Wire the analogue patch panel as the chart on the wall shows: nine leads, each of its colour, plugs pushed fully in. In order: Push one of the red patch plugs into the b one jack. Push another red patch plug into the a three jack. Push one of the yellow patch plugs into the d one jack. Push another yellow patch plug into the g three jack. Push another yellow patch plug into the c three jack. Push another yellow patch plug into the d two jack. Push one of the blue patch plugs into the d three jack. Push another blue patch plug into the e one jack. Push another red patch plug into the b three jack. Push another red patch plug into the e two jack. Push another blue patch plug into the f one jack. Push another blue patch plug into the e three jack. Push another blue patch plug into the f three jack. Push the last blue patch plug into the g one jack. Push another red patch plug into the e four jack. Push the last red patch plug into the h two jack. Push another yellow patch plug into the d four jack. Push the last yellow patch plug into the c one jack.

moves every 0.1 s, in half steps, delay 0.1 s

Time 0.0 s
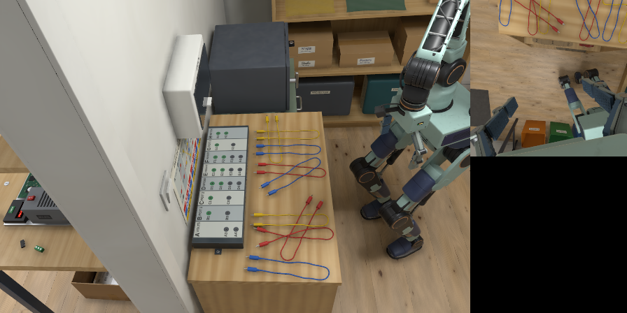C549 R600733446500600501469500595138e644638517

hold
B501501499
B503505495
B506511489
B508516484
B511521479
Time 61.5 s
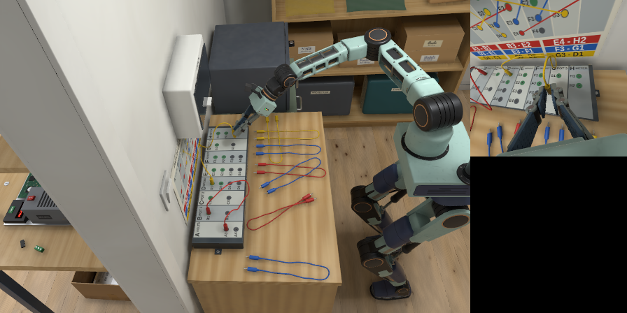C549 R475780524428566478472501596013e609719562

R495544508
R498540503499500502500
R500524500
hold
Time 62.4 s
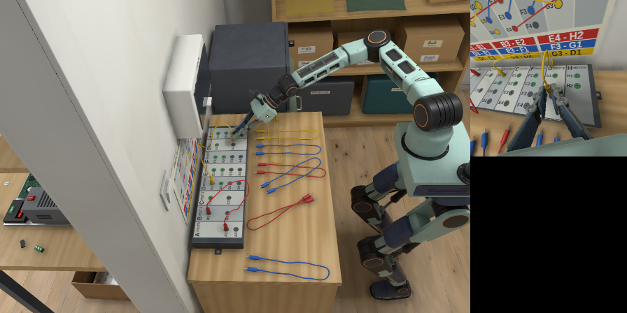C549 R475789525425562477473503596013e609723562

hold
R500502500
R500502500
hold
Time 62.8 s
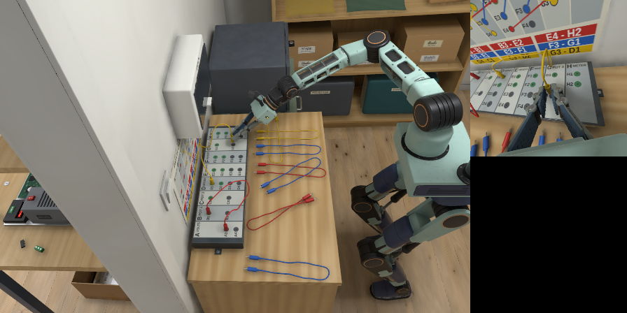C549 R474789525425562477475505597013e609723562

hold
R500506500502498501500
R502510501
R502514501
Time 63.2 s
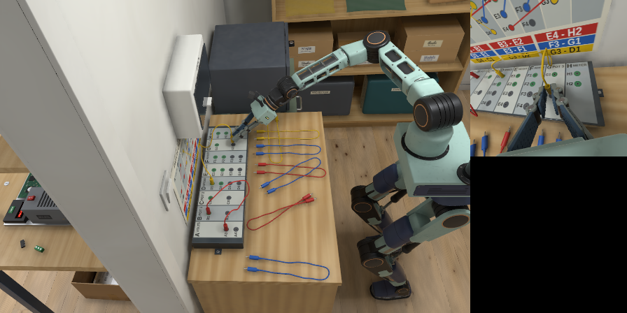C549 R474791525425562477474504596013e609724562

R502516501
R502520501
R502526501501500498500e497516501
R502528501e498520499
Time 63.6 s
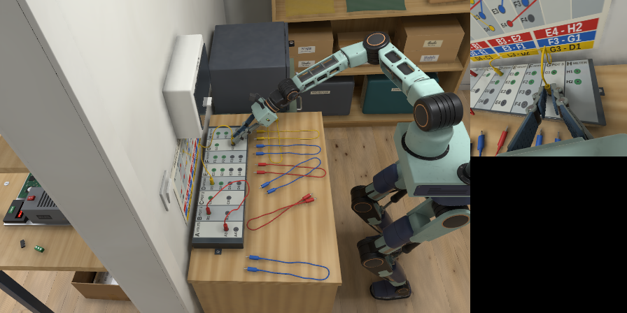C549 R475793525424561477474504596013e609726562

R503530502501500496500
R503530502
hold
R502512501
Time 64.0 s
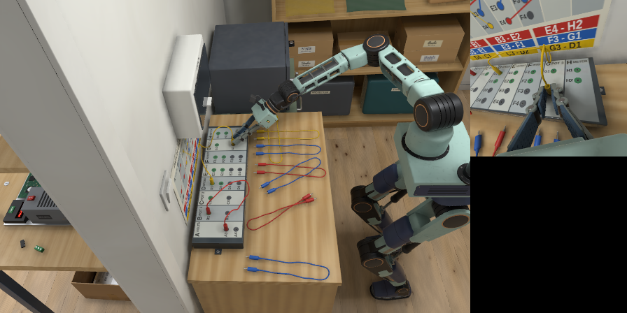C549 R475794525424560477474504596013e609728562

R500504500
R500502500501500496500
hold
hold
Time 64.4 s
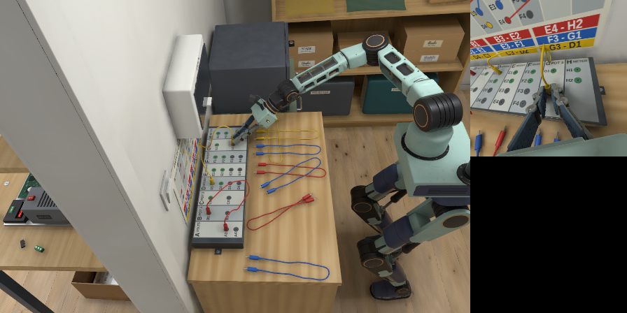C549 R475794525425562477474504596013e609727562

R500504500500500500515
hold
R500502500
hold
hold
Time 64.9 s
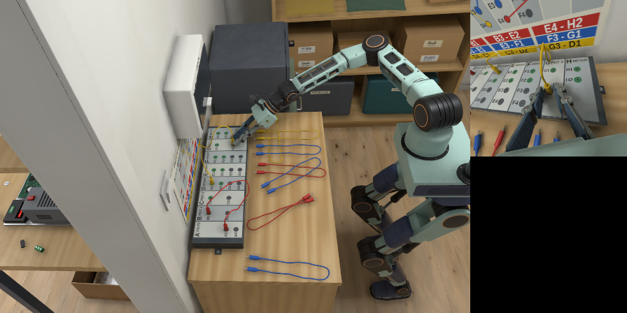C549 R475795525425562477474504596028e609727562

hold
R506488502
R518468505
R531448511497504498500
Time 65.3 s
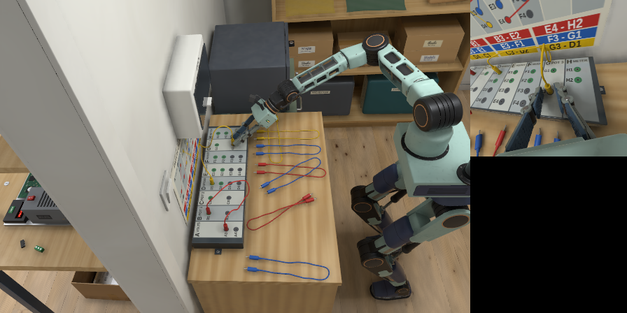C549 R476792525425562477474504596028e611724562

R542438513489510495500e550466511
R541450515477520495500
R530474512465532491500
R519496508457540489500e521504504
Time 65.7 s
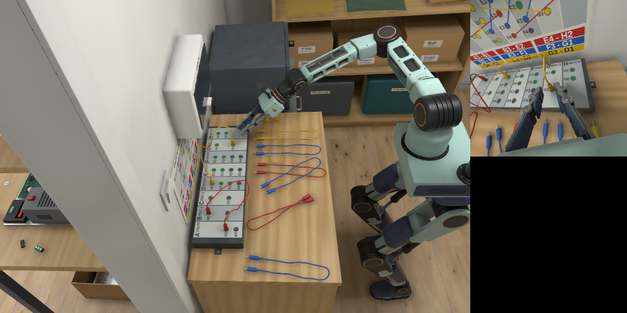C549 R484781528424561479489520597028e620718564

R514506504454542489500e518522505
R514508507454542489500e518534505
R514510507454542489500
R514512507454542489500
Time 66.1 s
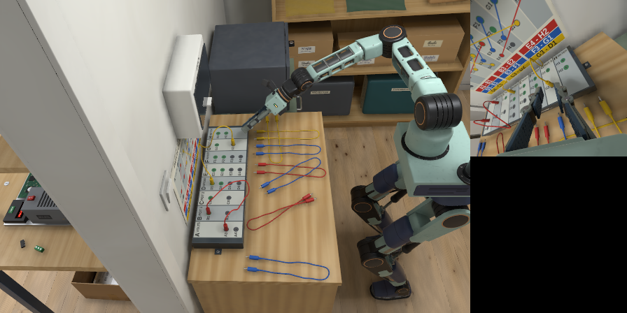C549 R487783529423561482518548586028e625724565

R513512509453542491500e521550501
R514512507455542492500e522556500
R514512507455542492500e523556498
R514510507452540493500e522556495
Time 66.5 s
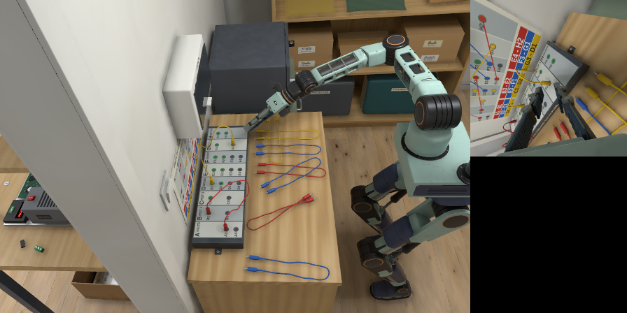C549 R491785531422561486547572550028e629735565

R515512510452540493500e522560493
R515512510454542494500e520554491
R514510507454542494500e518530495
R514510507454542494500e517508499
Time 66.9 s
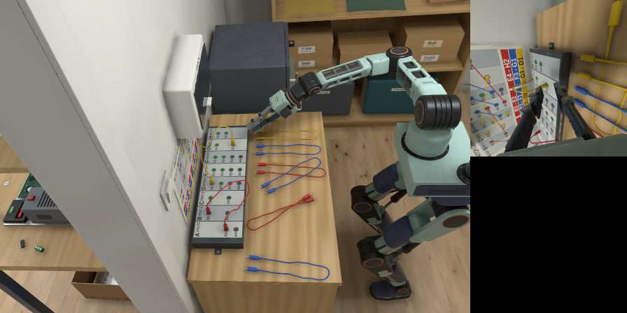C549 R494788533421560489560580506028e634746564

R514512507453542495500e516496501
R514512507454540497500e514498500
R514510507454540497500e514500500
R513512506452540497500e514500500
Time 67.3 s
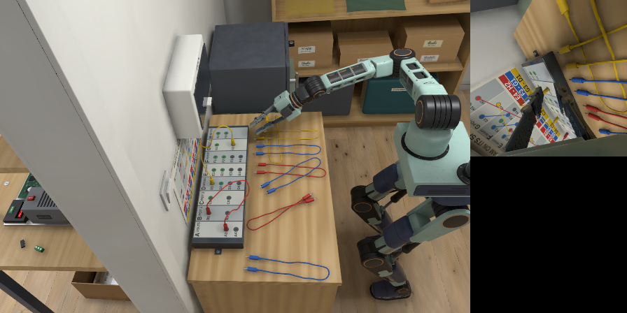C549 R497790534420559493558574466028e637746564

R513510506452540497500e516506498
R514510507452540497500e511504498
R513510506453542498500e516510498
R512510508452542500500e514510497
